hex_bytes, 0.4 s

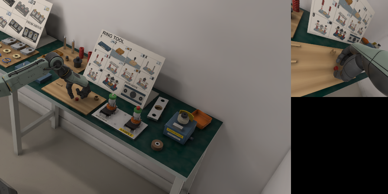R -172 1043 1315, 0 100 0, 92 0 39, 30, tips 19 31 149, 31 81 150, 8 81 150, -13 48 80. Camera 1863, 11 60 79, 98 -18 0

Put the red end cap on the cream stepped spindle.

7FC7FF8AD800800800BB9800800800800800800800800800800800800
